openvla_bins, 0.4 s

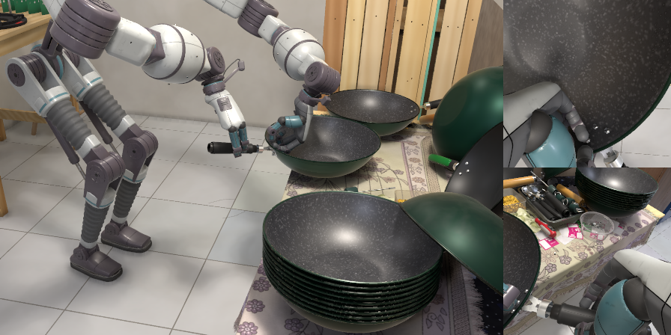R -38 -67 1594, 16 73 66, 30 60 -74, 22, tips 22 37 153, 30 77 154, 6 81 155. L 56 -75 1665, -89 45 -5, -30 -66 -68, 0, tips 24 -44 133, 27 -73 135, 9 -54 93. Base. Camera 1347, 2 -89 -46

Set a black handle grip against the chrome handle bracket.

135 128 132 128 128 128 14 128 128 128 128 128 128 128 128 128 128 128 128 128 128 128 1 128 128 128 128 127 128 128 128 128 128 128 128
